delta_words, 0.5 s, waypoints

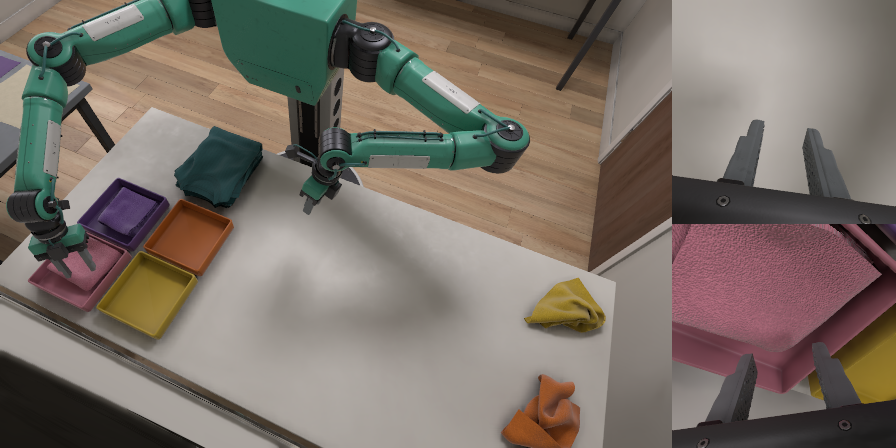R -622 979 417, 12 94 -32, 94 0 35, 48. L -26 867 559, -25 97 -5, 52 18 84, 34. Base. Camera 1049, 3 86 50, 100 -4 0

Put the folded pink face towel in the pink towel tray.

R left 2 down 18 near 14 tipaway 0 close 4 L right 0 B500500500
